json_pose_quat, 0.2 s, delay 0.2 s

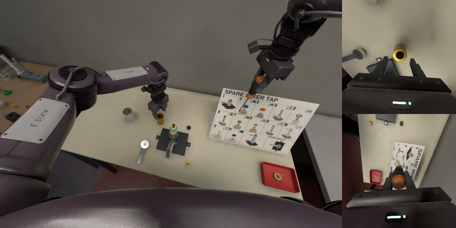R 501 -323 383, 0 0 -100, 100 2 0, 29. L 572 62 105, -1 0 -100, 78 -62 -1, 62. Base. Head 0 55. Camera 130 -2 735, 57 0 -82, 0 -100 0
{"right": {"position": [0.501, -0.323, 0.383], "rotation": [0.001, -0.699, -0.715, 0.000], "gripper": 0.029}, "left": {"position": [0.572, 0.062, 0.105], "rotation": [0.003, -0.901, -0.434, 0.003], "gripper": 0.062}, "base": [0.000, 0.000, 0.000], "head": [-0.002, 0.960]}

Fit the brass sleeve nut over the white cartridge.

{"right": {"gripper": 0.000}, "left": {"position": [0.577, 0.065, 0.095], "rotation": [0.002, -0.884, -0.468, -0.001]}}
